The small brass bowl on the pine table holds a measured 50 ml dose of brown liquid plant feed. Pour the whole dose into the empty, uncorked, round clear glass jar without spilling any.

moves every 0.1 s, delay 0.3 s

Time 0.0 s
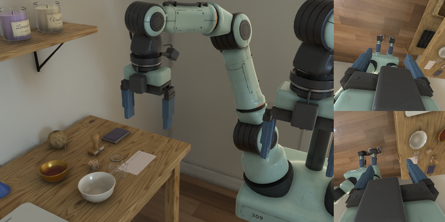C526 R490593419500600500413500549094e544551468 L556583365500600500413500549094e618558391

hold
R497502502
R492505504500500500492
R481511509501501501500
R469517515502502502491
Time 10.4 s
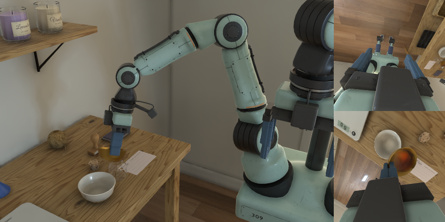C526 R463637450479596479475516596005e543552475 L556583365500600500413500549094e618558391

R500498500496500501500
R500499501496500501500
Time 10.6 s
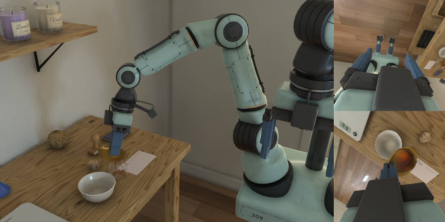C526 R463636450479595476475518595005e544552475 L556583365500600500413500549094e618558391

R500499500497500501500
R500498501496500501500
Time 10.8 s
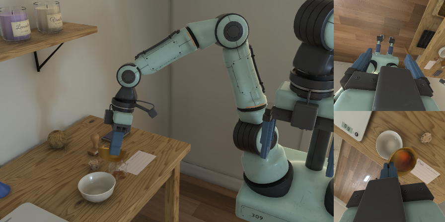C526 R463636450478594475475520595005e544552476 L556583365500600500413500549094e618558391

R501498501496500501500
R501498501496500501500
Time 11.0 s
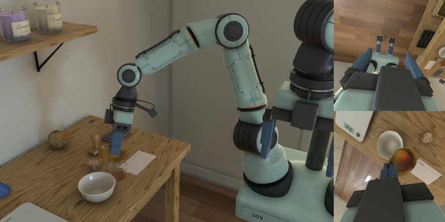C526 R463636450478593472475522594005e544552476 L556583365500600500413500549094e618558391

R501499501496500501500
R500498501495500501500
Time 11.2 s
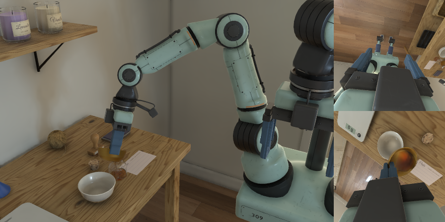C526 R463636450477593470475524594005e545552477 L556583365500600500413500549094e618558391

R500498501495500502500
R500498501495500502500
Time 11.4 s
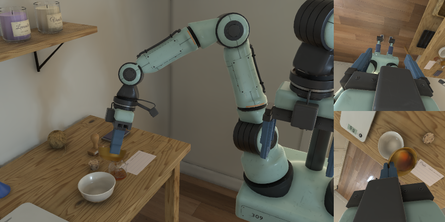C526 R463636451477592468474526593005e545552478 L556583365500600500413500549094e618558391

R500499501495500502500
R500499501495500501500
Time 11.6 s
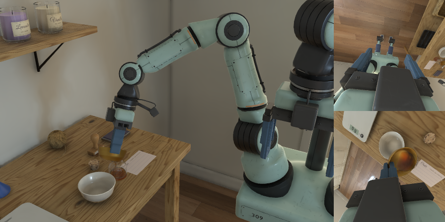C526 R463635451476591465474529592005e545552479 L556583365500600500413500549094e618558391

R500498501494500501500
R501498501494500501500
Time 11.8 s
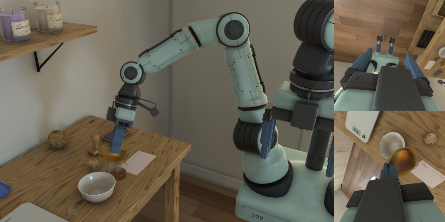C526 R463635451475589463474531591005e546552479 L556583365500600500413500549094e618558391

R501498501494500502500
R501498501494500502500
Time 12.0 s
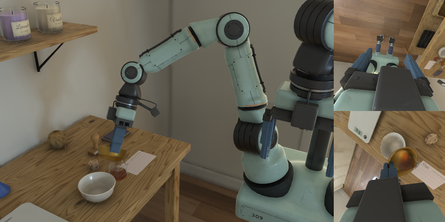C526 R463635451475588460474534590005e546553480 L556583365500600500413500549094e618558391

R500498501494500502500
R500498501494500501500
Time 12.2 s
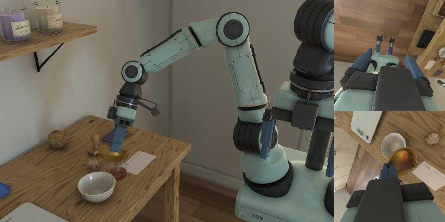C526 R463635451473586456473538589005e546553482 L556583365500600500413500549094e618558391

R500498501493500502500
R500497502493500502500
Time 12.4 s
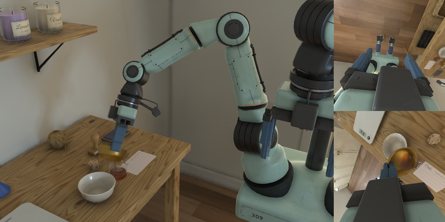C526 R463634451473584453473540588005e547553483 L556583365500600500413500549094e618558391

R500497502492500502500
R501497502492500502500
